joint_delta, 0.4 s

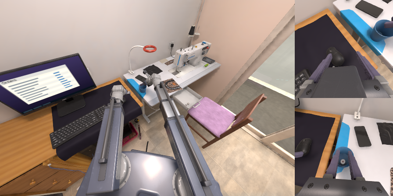R joints -21 96 113 25 -52 143, 725 177 850, 45 53 -72, 76 -64 0, 26. L joints 15 5 14 0 -54 0, 590 315 828, 57 15 -81, 26 -97 0, 80. Torso joints 531. Camera 37 14 1478, 64 11 -76, 17 -99 0

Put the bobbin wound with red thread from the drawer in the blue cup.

R507493493551539463500
